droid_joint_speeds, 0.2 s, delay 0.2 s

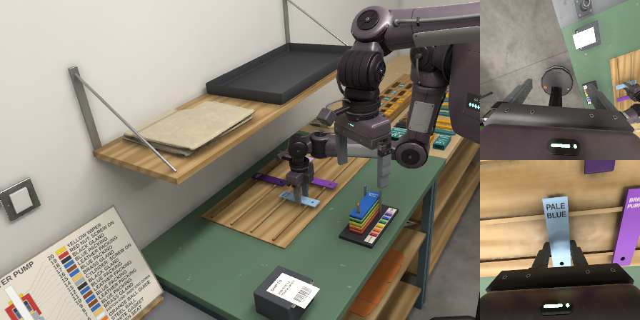R joints 3 3 53 88 -20 -92 32, 335 -528 29, 0 -1 -100, -91 -42 1, 39. L joints 131 2 -117 75 -78 45 158, 512 -5 445, 0 0 -100, 0 -100 0, 110. Torso joints 865. Base. Camera 1031 601 909, -35 -81 -47, -88 45 -13

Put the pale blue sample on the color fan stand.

[-0.02, -0.09, -0.03, 0.27, 0.21, -0.19, 0.28, 0.73, 0.00, 0.00, 0.00, 0.00, 0.00, 0.00, 0.00, 0.00, 0.000, 0.000, 0.000, 0.00]
